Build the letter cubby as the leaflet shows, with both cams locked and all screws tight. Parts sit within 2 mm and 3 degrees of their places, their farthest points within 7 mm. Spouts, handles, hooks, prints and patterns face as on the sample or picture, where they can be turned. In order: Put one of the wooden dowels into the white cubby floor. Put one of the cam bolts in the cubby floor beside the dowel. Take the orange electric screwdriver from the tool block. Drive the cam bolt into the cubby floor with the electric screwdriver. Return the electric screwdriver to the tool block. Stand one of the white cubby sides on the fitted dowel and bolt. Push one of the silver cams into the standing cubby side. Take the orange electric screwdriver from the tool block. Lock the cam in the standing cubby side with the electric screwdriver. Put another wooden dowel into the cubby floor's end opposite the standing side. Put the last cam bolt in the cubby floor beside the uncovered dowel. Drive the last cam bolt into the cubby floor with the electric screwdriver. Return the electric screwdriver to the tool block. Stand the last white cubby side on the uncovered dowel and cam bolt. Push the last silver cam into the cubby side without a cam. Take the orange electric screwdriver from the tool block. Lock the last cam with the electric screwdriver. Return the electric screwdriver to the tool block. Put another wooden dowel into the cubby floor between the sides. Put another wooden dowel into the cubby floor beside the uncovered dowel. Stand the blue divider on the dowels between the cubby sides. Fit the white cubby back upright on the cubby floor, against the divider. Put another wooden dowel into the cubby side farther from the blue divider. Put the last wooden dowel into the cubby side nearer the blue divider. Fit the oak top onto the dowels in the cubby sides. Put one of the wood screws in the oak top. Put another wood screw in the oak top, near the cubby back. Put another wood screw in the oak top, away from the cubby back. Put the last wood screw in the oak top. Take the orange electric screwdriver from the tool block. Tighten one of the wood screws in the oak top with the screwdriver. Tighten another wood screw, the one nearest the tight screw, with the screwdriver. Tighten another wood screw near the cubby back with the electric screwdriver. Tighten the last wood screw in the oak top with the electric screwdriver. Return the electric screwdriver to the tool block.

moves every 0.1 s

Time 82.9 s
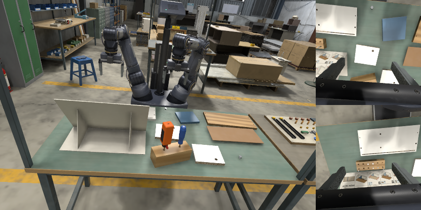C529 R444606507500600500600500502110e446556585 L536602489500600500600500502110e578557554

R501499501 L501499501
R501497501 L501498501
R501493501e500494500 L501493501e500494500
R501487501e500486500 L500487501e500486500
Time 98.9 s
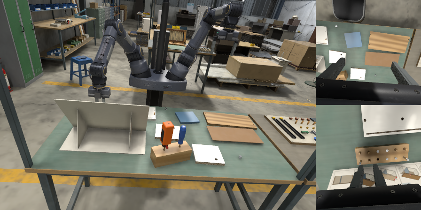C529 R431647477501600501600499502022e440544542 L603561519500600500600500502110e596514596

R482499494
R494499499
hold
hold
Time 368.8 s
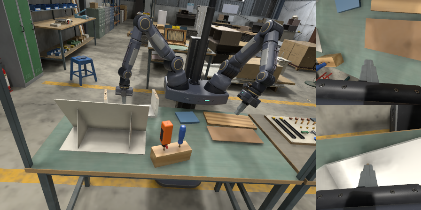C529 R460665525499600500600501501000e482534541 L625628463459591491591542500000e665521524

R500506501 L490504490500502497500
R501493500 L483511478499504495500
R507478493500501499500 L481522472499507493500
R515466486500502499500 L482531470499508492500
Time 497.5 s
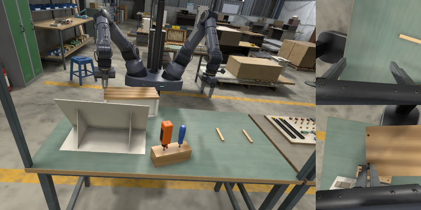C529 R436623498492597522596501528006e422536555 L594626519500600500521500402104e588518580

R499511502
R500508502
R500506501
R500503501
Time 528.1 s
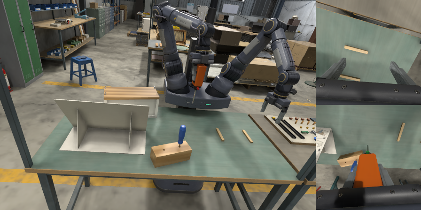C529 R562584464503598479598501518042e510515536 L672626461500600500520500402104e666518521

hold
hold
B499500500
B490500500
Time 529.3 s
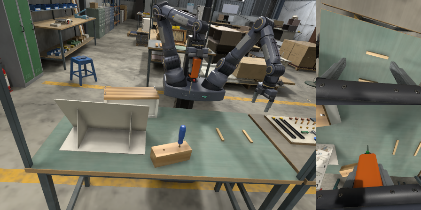C529 R561584492504598479598500518042e509515563 L671626488500600500520500402104e666518548

B488485501
B479475501
B471468501
L498498503 B465461501
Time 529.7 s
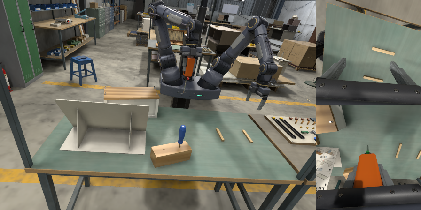C529 R552584499503598479598500518042e500515571 L662626496500600500520500402104e656518557

B460456502
B459453502
B458452502
B459454501
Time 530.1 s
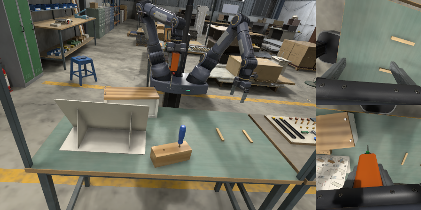C529 R532584517504598479598500519042e480515588 L642626514500600500521500402104e636518574

B461456501
R500498502 B466462502
B471467502
B478475501
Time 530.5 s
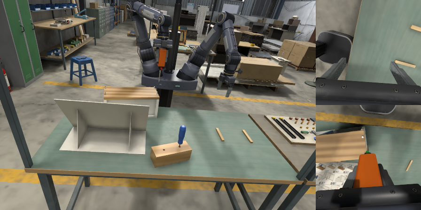C529 R515584532504598479598500520042e462515602 L625626529500600500521500402104e619518590

B487485500
B495494500
hold
hold
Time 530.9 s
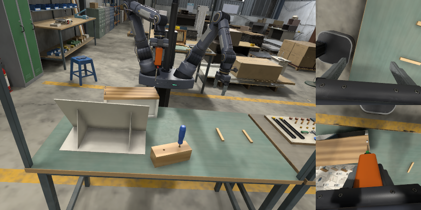C529 R511584535504598479598500520042e458515606 L621627533500600500521500402104e615518593

hold
hold
R497507504
R495515504
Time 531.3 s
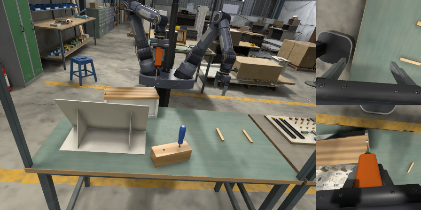C529 R511585535504598479598500520042e458515606 L621627533500600500521500402104e615518593

R495512503
R498503502
hold
hold
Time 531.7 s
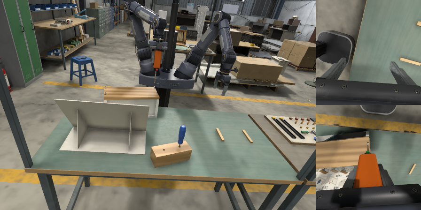C529 R510589536504598479598500520042e458515606 L621627533500600500521500402104e615518593

R501504500500501500500
R502510499
R502510499
R501507501501500499500
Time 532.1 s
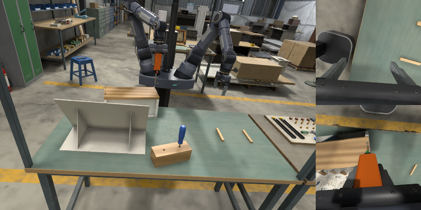C529 R511593535504598480598500519042e458515604 L621627532500600500521500402104e615518593

R500505502
R499505502500500500500
R499505501
R500505501
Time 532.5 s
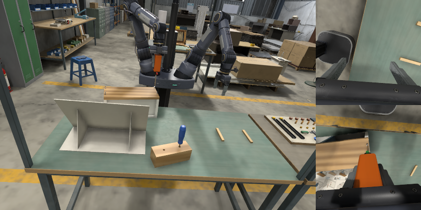C529 R511595535504598480598500519042e458515603 L621626533500600500521500402104e615518593

hold
R499504501
hold
hold
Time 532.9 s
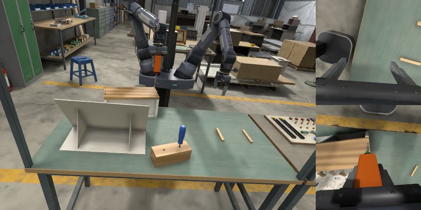C529 R511596535504598480598500519042e458515603 L621627533500600500521500402104e615518593

hold
R500506502
R500509502
R500511502
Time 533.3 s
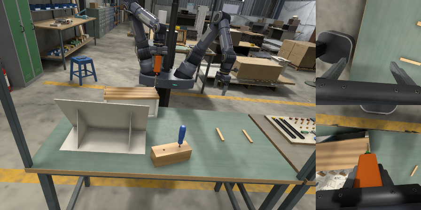C529 R511596535504598479598501519042e459515603 L621626533500600500521500402104e615518593

R500512501
R499513501
hold
hold
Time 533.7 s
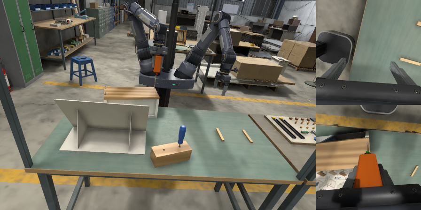C529 R511596535503598479598501519042e459515602 L621627533500600500521500402104e615518593

R500513501
R500513501
R500513501
R499513501
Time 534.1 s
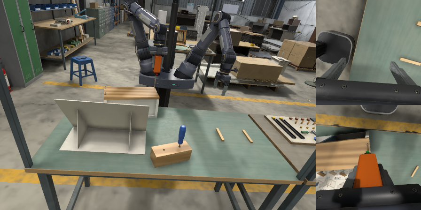C529 R511596535503598479598501519042e459516602 L621627533500600500521500402104e615518593

R499513501
R500513501
R500513501
R500513501
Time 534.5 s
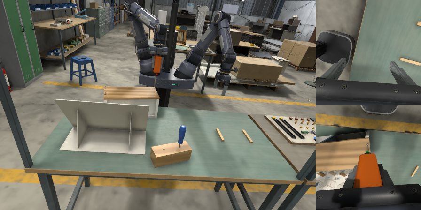C529 R511597535503598479598501519042e459516602 L621627533500600500521500402104e615518593

R500513501
R500513501
R499513501
R499513501
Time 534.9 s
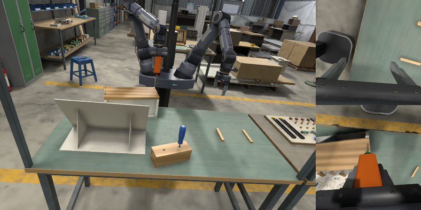C529 R511597535503598479598501520042e459516602 L621627533500600500521500402104e615518593

R499514502
hold
R500514501
hold
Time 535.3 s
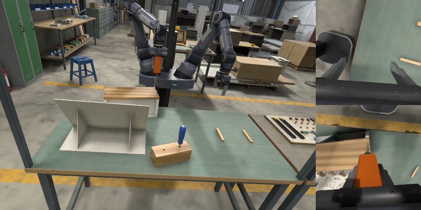C529 R511598535503598479598501520042e459516602 L621626533500600500521500402104e615518593

hold
R499514501
hold
hold
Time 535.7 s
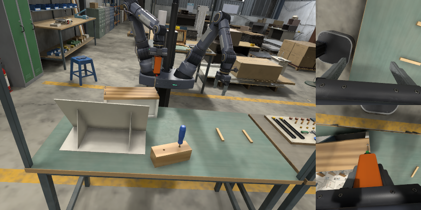C529 R511598535503598479598501520042e459516602 L621626533500600500521500402104e615518593

R500514501
hold
R500514501
hold
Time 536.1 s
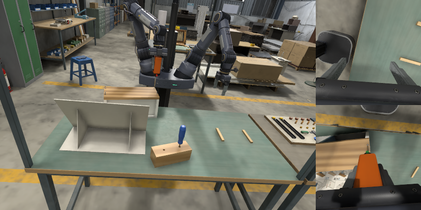C529 R511598535503598479598501520042e459516601 L621626533500600500521500402104e615518593

R499514501
hold
R499514501
hold
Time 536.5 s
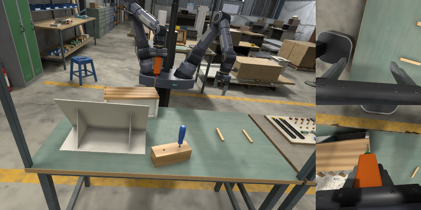C529 R511599535503598479598501520042e459516601 L621626533500600500521500402104e615518593

R499514501
hold
R500514501
R500514502
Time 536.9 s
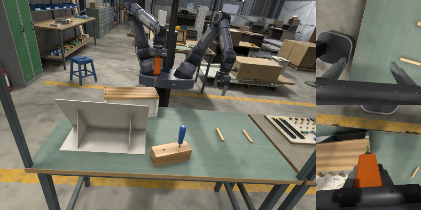C529 R511599535503598479598501520042e459516601 L621626533500600500521500402104e615518593

R499515502
hold
R499515501
hold
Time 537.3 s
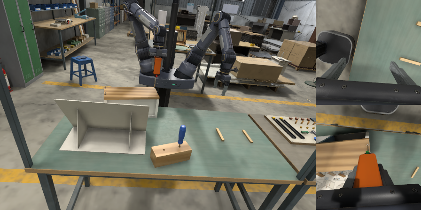C529 R511599535503598479598501520042e459516601 L621626533500600500521500402104e615518593

hold
hold
hold
hold
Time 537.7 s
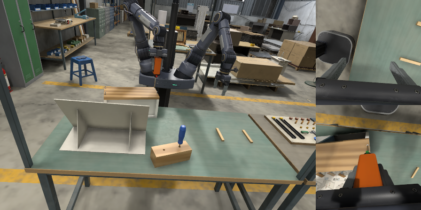C529 R511600535503598479598501520042e459516601 L621626533500600500521500402104e615518593

hold
hold
hold
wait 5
R499506501
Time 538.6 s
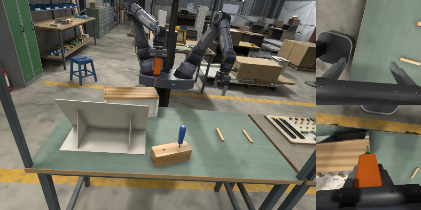C529 R511600535503598479598501521042e459516601 L621626533500600500521500402104e615518593

R499501501
R499500502
R500500502
hold
